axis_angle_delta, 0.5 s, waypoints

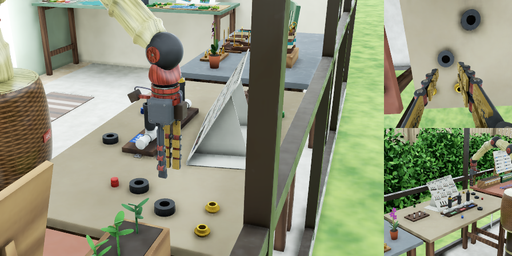R 648 -359 128, -1 1 -100, 27 96 1, 41. Base. Camera 797 -1336 633, -8 92 -38, 100 9 -1

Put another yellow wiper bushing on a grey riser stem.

position: 8.9 -9.2 -7.3; rotation: -0.61 -0.79 -0.04 0.9
base: 0.0 0.0 0.0
